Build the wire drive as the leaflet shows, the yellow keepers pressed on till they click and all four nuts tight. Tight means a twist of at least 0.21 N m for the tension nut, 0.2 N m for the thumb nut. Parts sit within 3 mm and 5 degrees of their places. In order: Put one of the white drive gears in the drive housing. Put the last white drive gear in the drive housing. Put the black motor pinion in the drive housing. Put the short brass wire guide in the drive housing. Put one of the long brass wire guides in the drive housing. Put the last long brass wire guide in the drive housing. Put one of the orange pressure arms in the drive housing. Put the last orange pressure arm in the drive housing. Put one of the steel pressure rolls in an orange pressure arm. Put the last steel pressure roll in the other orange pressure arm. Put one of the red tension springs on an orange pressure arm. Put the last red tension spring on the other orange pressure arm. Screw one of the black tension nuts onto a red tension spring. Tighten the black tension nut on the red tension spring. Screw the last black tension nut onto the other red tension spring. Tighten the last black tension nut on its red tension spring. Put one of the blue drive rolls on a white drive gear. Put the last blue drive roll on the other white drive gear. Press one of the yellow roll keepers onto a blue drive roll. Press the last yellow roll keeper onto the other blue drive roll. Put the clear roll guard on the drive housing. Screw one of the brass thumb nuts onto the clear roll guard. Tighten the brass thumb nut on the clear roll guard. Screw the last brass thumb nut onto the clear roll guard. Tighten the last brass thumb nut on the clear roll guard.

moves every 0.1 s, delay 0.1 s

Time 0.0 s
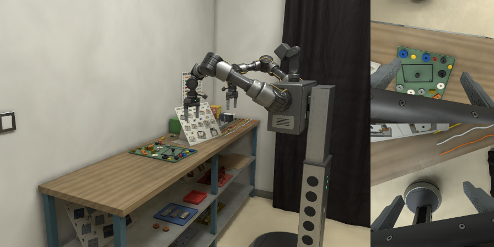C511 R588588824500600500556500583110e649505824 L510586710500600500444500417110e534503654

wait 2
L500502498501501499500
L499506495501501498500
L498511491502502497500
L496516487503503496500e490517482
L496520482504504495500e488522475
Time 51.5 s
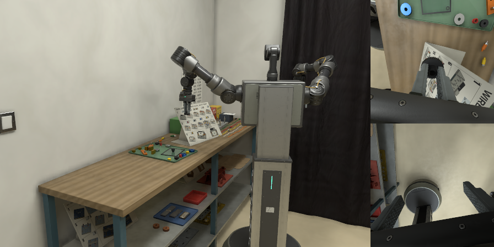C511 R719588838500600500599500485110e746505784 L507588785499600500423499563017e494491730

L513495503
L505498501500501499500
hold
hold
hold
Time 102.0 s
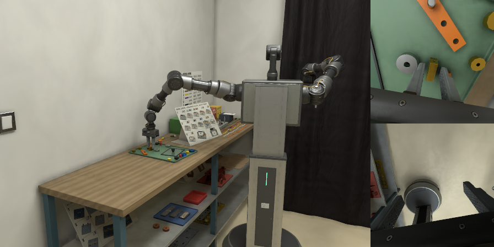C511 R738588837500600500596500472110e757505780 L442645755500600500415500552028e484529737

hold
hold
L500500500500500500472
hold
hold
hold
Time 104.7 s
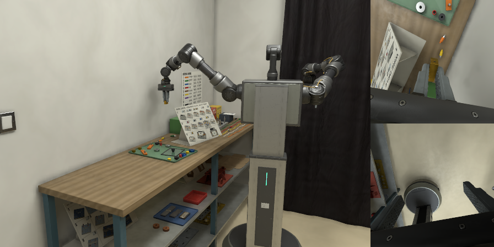C511 R738588837500600500596500472110e757505780 L469572817499600499409500542013e505486766

L541500552501497499500e508499531
L540501547501497499500
L537501540
L529500529501498500500
L520500519
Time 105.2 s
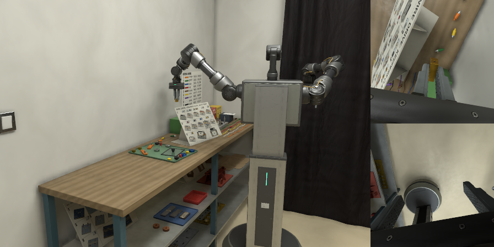C511 R738588837500600500596500472110e757505780 L487572839500600500407500537013e509486780

L511500510
L504500504
hold
hold
hold
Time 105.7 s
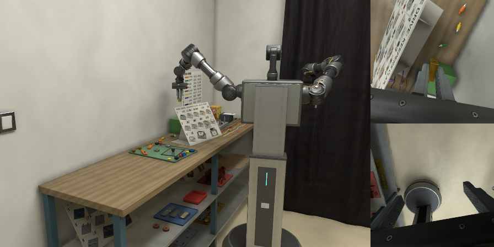C511 R738588837500600500596500472110e757505780 L490573842500600500407500537013e510486781

B501500499
B505500493
B514500480
R502501501 L502499502 B524499466
B534499456
R505504503 B542499450
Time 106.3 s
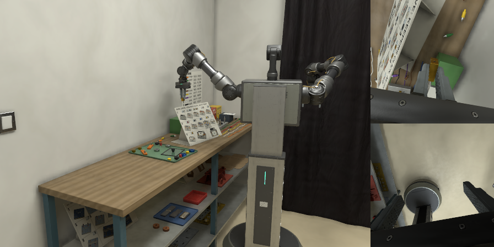C511 R749587833500600500593500464110e766505774 L503572860500600501411500545013e520486802

L503500503 B548498440
R501500500 B551498432
B551498429
R502500498 L502497498 B551498429
L502498499 B548498431
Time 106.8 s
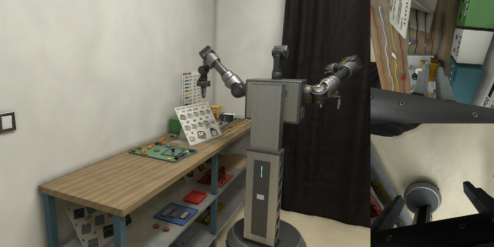C511 R784588826500600500582500443110e786505763 L551573911500600500424500565013e555486852

B543498438
B536499447
B526499462
R496497498 B517500476
R496497499 L495499497 B507500489
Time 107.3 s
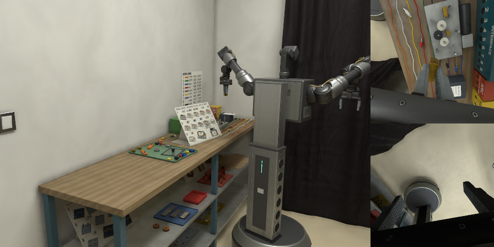C511 R810589813499600500570500428110e797505753 L597573941500600500438500578013e584486879

R496498500 L494499497
hold
hold
hold
hold
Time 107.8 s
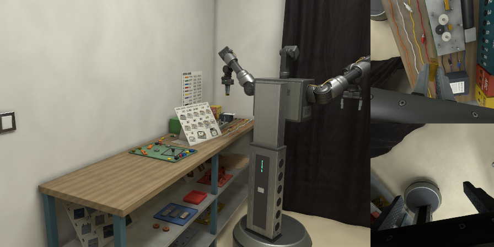C511 R809588813500600500569500428110e797505753 L597573941500600500438500579013e584486879

R501500500
hold
hold
hold
hold
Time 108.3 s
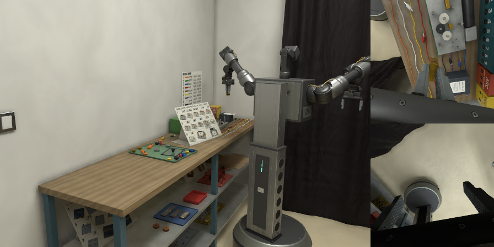C511 R810588812500600500569500427110e797505753 L598572941500600500438500579013e584486879

L501509505500497500500
L500520512500494500500
L496536522500490500500
L493548529500487500500
L488554531500485500500
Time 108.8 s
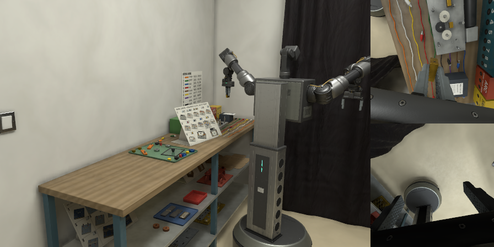C511 R810588812500600500569500427110e797505753 L597582947500600500431500572013e585495888

L483556528500484500500
L476554522501484500500
L472553516501484500500
L473546510501486500500
L477539505501489500500
